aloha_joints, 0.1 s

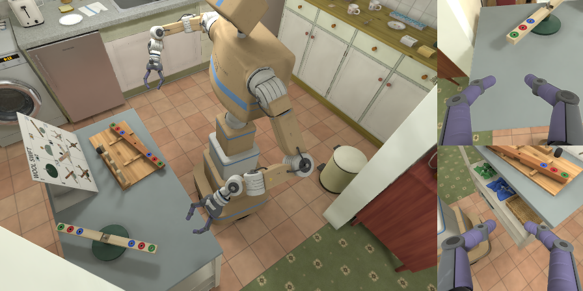R joints 4 65 -7 96 -62 17 124, 373 -350 130, 36 68 -65, 88 -47 0, 41, tips 0 -29 146, 0 28 147. L joints -17 46 18 110 -35 -35 153, 436 502 128, 79 10 -61, 12 -99 0, 42, tips 0 30 146, 0 -29 146. Torso joints 610. Base. Camera 492 861 1100, -25 -55 -80, -92 39 1
[-0.291, 0.805, 0.311, 1.914, -0.603, -0.611, 2.670, 0.33, 0.000, 0.030, 0.146, 0.000, -0.029, 0.146, 0.078, 1.136, -0.127, 1.674, -1.080, 0.290, 2.166, 0.32, 0.000, -0.029, 0.146, 0.000, 0.028, 0.147, 0.610, 0.000, 0.000, 0.000]

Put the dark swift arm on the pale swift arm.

[-0.289, 0.804, 0.309, 1.913, -0.602, -0.614, 2.669, 0.33, 0.000, 0.030, 0.146, 0.000, -0.029, 0.146, 0.078, 1.136, -0.127, 1.674, -1.080, 0.290, 2.166, 0.33, 0.000, -0.029, 0.146, 0.000, 0.029, 0.147, 0.610, 0.000, -0.028, 0.130]
